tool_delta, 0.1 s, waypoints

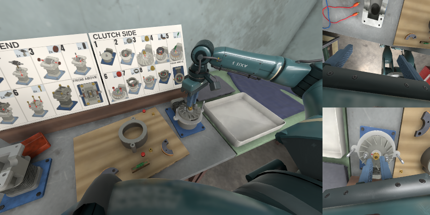R 129 361 399, 0 100 0, -74 0 -67, 19. L -407 181 46, 0 100 0, 93 0 37, 110. Base. Camera 1308, 0 70 71, 100 0 0

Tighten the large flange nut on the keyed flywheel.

R500500500500499416500 L500500500 B500500500
